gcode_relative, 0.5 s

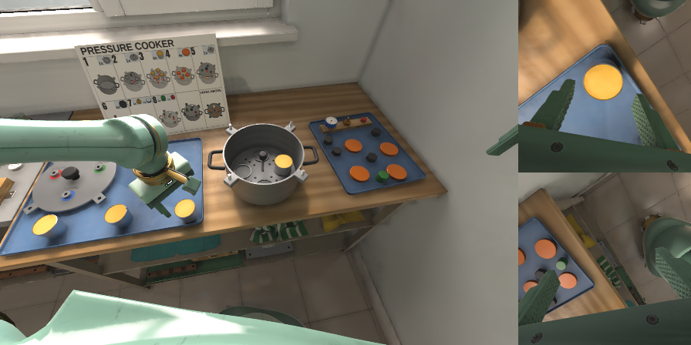R 419 -400 1029, 0 1 -100, -100 -1 0, 110. L 363 236 872, 1 0 -100, -86 52 -1, 66. Base. Head 8 54. Camera 158 10 1315, 58 8 -81, 14 -99 0

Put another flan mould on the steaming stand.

T2 G91 G1 X1.0 Y0.4 Z-9.8 A-0.2 B-0.1 C-0.2 S66.3
